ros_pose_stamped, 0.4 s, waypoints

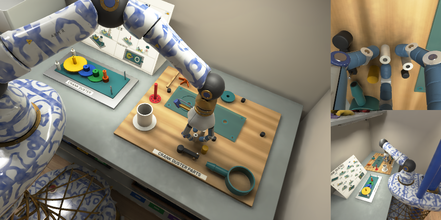R 384 -450 44, 0 -1 -100, 84 -55 1, 28, tips 0 -20 146, 21 12 147, -19 11 147. Base. Camera -101 -532 785, 56 24 -79, 48 -87 7
pose: {position: {x: 0.3838, y: -0.4496, z: 0.0444}, orientation: {x: 0.880, y: 0.475, z: 0.000, w: 0.003}}
gripper: {position: 0.0279}
thumb: {thumb_x: 0.0000, thumb_y: -0.0200, thumb_z: 0.1464}
index: {index_x: 0.0209, index_y: 0.0121, index_z: 0.1465}
middle: {middle_x: -0.0187, middle_y: 0.0110, middle_z: 0.1467}
base: {forward: 0.0000, left: 0.0000, turn_left: 0.000}

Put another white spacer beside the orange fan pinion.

pose: {position: {x: 0.3838, y: -0.4496, z: 0.0424}, orientation: {x: 0.882, y: 0.471, z: -0.002, w: 0.004}}
gripper: {position: 0.0145}
thumb: {thumb_x: 0.0000, thumb_y: -0.0145, thumb_z: 0.1464}
index: {index_x: 0.0147, index_y: 0.0084, index_z: 0.1465}
middle: {middle_x: -0.0117, middle_y: 0.0068, middle_z: 0.1468}
base: {forward: 0.0002, left: 0.0002, turn_left: 0.000}
